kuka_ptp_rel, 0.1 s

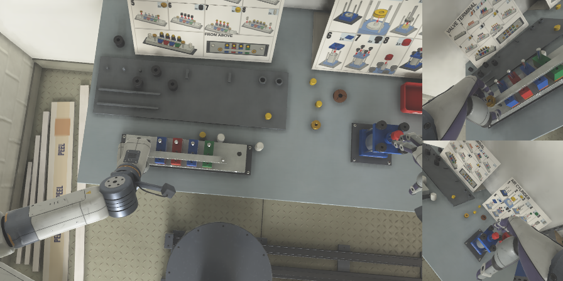R joints 87 95 -89 126 79 -53 17, 440 -373 233, 0 0 -100, 95 30 0, 96, tips 15 -12 123, 21 106 124, 4 106 125, -13 107 122, -28 104 102. L joints 57 73 -87 136 24 -66 79, 419 255 98, 1 0 -100, -100 -1 -1, 19, tips 15 -26 124, 14 -76 126, 7 -43 74, -10 -41 66, -21 -39 59. Torso joints 735. Camera 325 86 1078, 16 0 -99, 9 -100 1

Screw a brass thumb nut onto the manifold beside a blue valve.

R: PTP_REL {A1 -0.02, A2 -0.36, A3 -0.01, A4 -0.17, A5 -0.14, A6 -0.11, A7 0.21}
L: PTP_REL {A1 0.47, A2 -0.07, A3 0.41, A4 -1.68, A5 1.32, A6 1.24, A7 -1.27}
L: GRIP(13.9)
L: SET_index({index_x 0.1, index_y 1.4, index_z 0.1})
